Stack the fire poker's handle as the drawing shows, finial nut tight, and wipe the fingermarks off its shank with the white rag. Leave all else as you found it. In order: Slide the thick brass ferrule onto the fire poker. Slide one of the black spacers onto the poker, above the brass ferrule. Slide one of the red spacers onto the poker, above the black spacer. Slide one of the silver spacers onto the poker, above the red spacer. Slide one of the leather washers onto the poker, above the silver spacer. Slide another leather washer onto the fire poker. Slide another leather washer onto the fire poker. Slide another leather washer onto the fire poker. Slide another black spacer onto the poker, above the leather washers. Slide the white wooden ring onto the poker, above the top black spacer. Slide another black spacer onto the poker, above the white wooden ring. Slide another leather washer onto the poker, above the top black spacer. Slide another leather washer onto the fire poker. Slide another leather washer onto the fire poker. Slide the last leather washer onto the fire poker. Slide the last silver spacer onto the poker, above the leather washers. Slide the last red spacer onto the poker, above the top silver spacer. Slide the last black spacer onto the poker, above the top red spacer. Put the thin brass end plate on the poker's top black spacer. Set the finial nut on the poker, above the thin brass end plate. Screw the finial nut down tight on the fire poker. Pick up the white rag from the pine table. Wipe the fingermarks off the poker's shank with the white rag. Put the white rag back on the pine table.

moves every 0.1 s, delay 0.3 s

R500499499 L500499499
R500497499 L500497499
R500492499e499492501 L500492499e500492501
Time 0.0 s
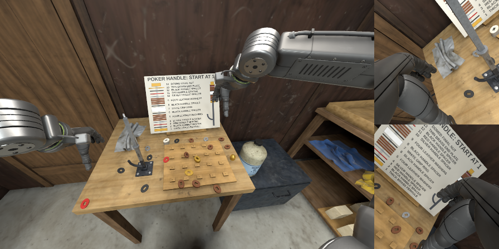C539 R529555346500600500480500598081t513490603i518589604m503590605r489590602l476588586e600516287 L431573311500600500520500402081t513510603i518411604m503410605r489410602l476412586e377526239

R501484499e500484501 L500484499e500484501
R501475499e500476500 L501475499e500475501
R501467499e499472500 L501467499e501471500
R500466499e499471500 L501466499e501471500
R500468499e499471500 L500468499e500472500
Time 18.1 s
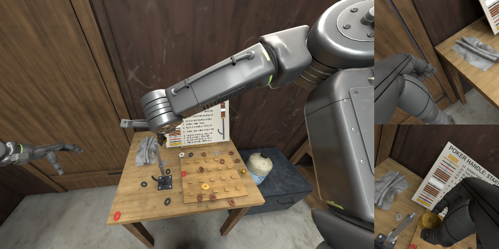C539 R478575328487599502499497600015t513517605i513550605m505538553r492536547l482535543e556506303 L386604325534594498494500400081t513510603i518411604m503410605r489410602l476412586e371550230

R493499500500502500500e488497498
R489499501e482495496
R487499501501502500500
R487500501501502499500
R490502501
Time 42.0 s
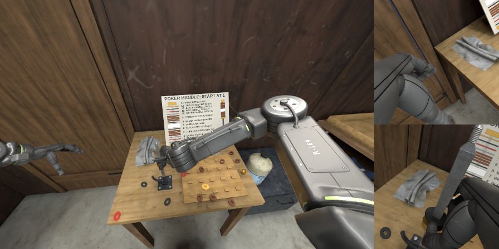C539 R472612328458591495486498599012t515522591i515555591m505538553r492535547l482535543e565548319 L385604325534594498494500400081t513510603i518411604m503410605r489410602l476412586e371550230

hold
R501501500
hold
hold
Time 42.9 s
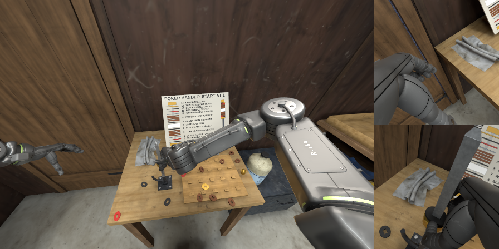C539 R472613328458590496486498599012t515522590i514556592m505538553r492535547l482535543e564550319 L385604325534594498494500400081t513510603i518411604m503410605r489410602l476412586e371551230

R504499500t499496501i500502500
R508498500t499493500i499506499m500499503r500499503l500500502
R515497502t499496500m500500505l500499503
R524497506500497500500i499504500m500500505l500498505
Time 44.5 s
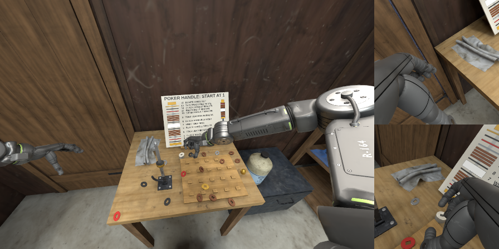C539 R502615344464590475443500582023t514515590i513564592m505537562r492534555l482533550e589537308 L385604325534594498494500400081t513510603i518411604m503410605r489410602l476412586e370550230

R505525503500472501500
R491534494500468502500
R478541486500469502500
R471546482500471502500
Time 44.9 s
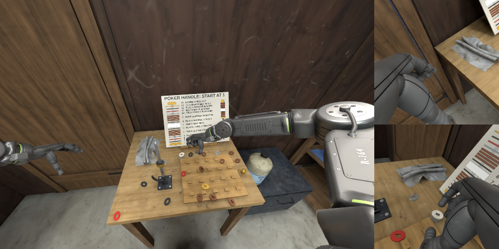C539 R507618349470590470429499571023t514515590i513564592m505537562r492534555l482533550e593546307 L385604325534594498494500400081t513510603i518411604m503410605r489410602l476412586e370550230

R473545482500477501500e466537512
R480542485500484501500e470531509
R488534489501490501500e477522506
R494525492e487515502
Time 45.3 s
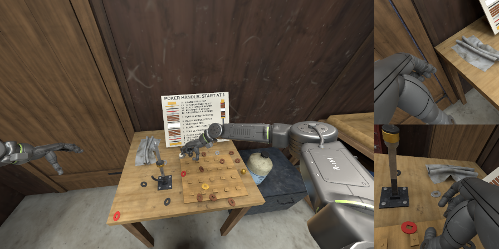C539 R501631345480590461410499543023t514515590i513564592m505537562r492534555l482533550e587563311 L385604325534594498494500400081t513510603i518411604m503410605r489410602l476412586e370550229

R498515495e492511501
hold
hold
hold
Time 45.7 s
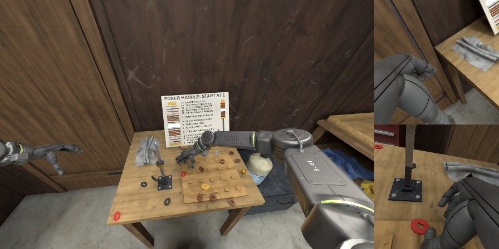C539 R497642342484590459405498532023t514515590i513564592m505537562r492534555l482533550e579572313 L385604325534594498494500400081t513510603i518411604m503410605r489410602l476412586e371550229

hold
R500500499
R500502498
R500504497
R499509496
R498514494500501500500
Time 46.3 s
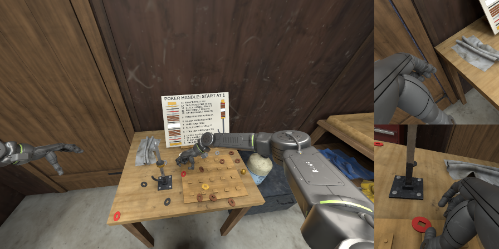C539 R496644341484590459405498532023t514515590i513564592m505537562r492534555l482533550e579573313 L385604325534594498494500400081t513510603i518411604m503410605r489410602l476412586e371550230

R497518492
R497519491
R498516492
R499512493
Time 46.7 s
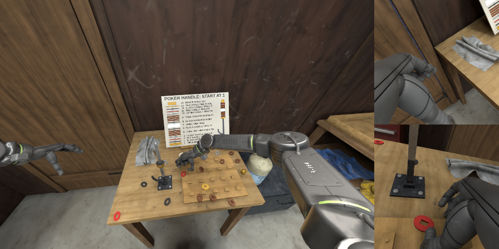C539 R496646340484590459405498532023t514515590i513564592m505537562r492534555l482533550e578575313 L385604325534594498494500400081t513510603i518411604m503410605r489410602l476412586e370550230

R500508495
hold
R501502498
hold
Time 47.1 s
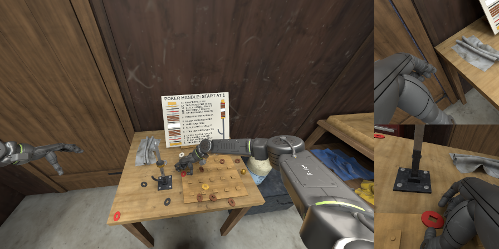C539 R495652338484590459406498533023t514515590i513564592m505537562r492534555l482533550e577578312 L385604325534594498494500400081t513510603i518411604m503410605r489410602l476412586e371550230

hold
Rt500504501i501495500
hold
Ri501495500
Ri501495500
Ri500495500
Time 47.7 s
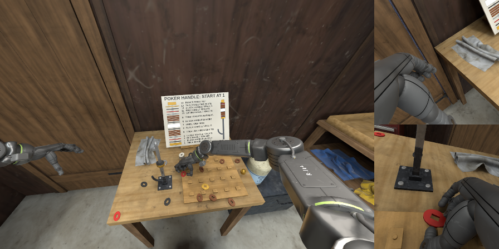C539 R495653338484590459406498533022t514515590i513563592m505537562r492534555l482533550e577578312 L385604325534594498494500400081t513510603i518411604m503410605r489410602l476412586e370550230

Rt499503500i500495500
Rt499504500i500495500
Rt500505500i501495500
Rt499501500i500499499
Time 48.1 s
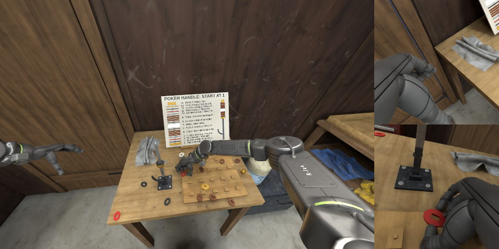C539 R495653338484590459406498533016t515518590i515556592m505537562r492534555l482533550e577578312 L385604325534594498494500400081t513510603i518411604m503410605r489410602l476412586e370550230

Rt500503499i501496498m500500498r500500498l500500499
R500501498t499503499m500500497l500500498
R500498498t499504499i501495498r500500497
R501495499m500500497l500500498
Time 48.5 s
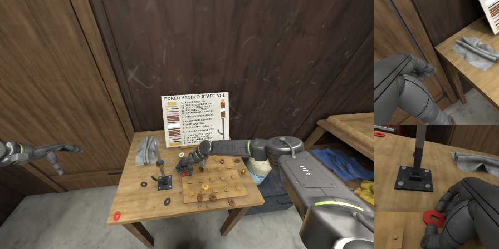C539 R495653338484590459406498533013t515520591i515554592m506537562r492534555l482533550e577578312 L385604325534594498494500400081t513510603i518411604m503410605r489410602l476412586e370550230

R502491500r500500498l500500498
R506488504t499501499i500496499m500500497r500500498
R512487510r500501498l500501499
R517489515500499500500m500500499
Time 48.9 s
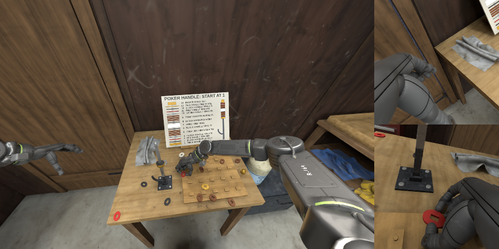C539 R495652337484590459406498533012t515521591i515554592m506537558r492534552l482533547e577578312 L385604325534594498494500400081t513510603i518411604m503410605r489410602l476412586e371550230

R521493518t500501499i501495498m500500501e503497500
R520496517t500503499i500497499
R515498513i500498499
R510499508t500504501i500497501m500500506r500499505l500499504
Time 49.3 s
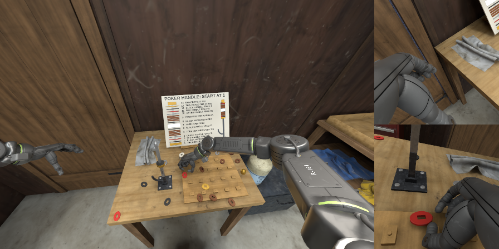C539 R498648341484590459406498533010t514522590i515551591m506537556r492535550l482534546e579577312 L385604325534594498494500400081t513510603i518411604m503410605r489410602l476412586e371550230

Rt500504501i500496501
Rt500504501
Rt501504500i501495500
Rt500504500
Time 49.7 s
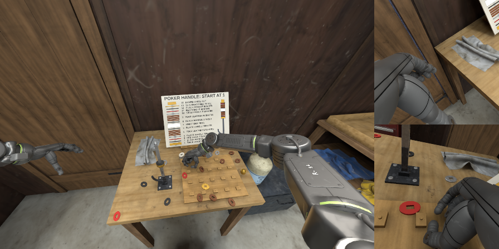C539 R503648345484590459405498532005t514525590i515548591m506537560r492534553l482533548e580576311 L385604325534594498494500400081t513510603i518411604m503410605r489410602l476412586e370550229

Rt500502500i500499500
R501498498500499499500t500495500i498511500
R501497497501496498500t500489500i498517500
R501495494502492496500t499484500i498518500
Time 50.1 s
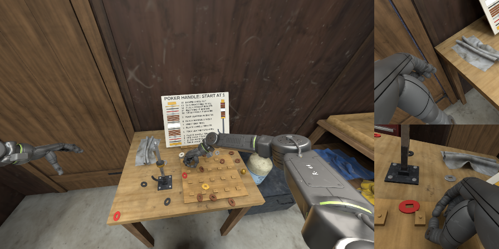C539 R503648345484590459405498532000t514530591i516543592m506537563r492534555l482533550e580576311 L385604325534594498494500400081t513510603i518411604m503410605r489410602l476412586e370550229

R501492491503486494500t498484501i498518501
R502489488503480491500t498485506i498518507
R502486485504476488500t499488507i499512507
R503486484504474487500i500507505
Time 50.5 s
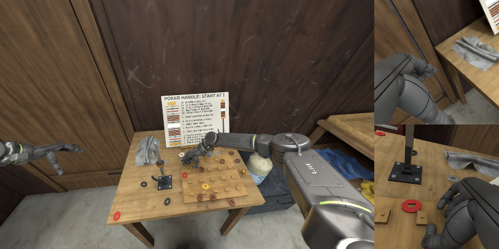C539 R503647344489591459404500527019t514517591i514561592m506537563r492534555l482533550e579575312 L385604325534594498494500400081t513510603i518411604m503410605r489410602l476412586e370550229

R503486484504475487500e482479510
R503489487504479489500t500498501
R502491490503484492500
R501494493502490495500
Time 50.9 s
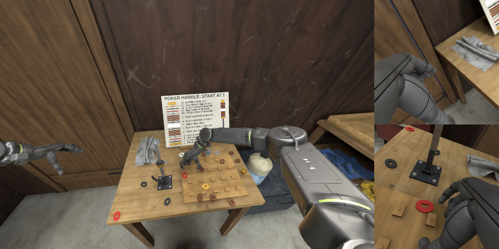C539 R504643340510592463401511503041t513503598i513577599m506537563r492534555l482533550e576570315 L385604325534594498494500400081t513510603i518411604m503410605r489410602l476412586e371550229

hold
hold
hold
hold
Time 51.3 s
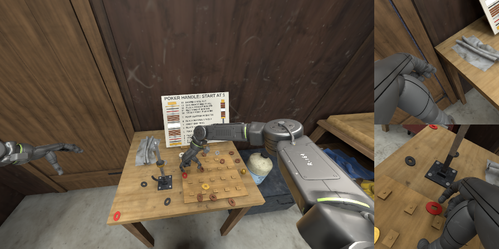C539 R505641337524592469403520486043t513502599i513577600m506537563r492534555l482533550e572566317 L385604325534594498494500400081t513510603i518411604m503410605r489410602l476412586e371550229

R501503499
R502508499
R502515499
R502519499499500500500
R501518499
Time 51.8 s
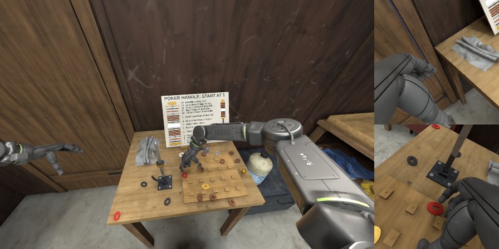C539 R505641337524592469403521485043t513502599i513577600m506537563r492534555l482533550e572565317 L385604325534594498494500400081t513510603i518411604m503410605r489410602l476412586e371550229

R501515499
R501509498
R502505497
R502502495
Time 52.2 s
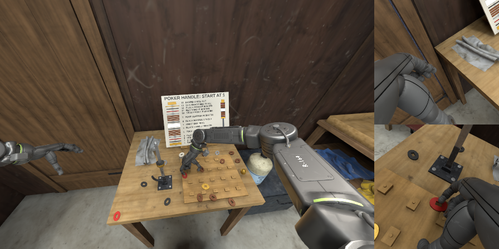C539 R505646337525592468403521485043t513502599i513577600m506537563r492534555l482533550e570569317 L385604325534594498494500400081t513510603i518411604m503410605r489410602l476412586e371550229

R503500495
R503496496
R503491497
R502489499i500499500
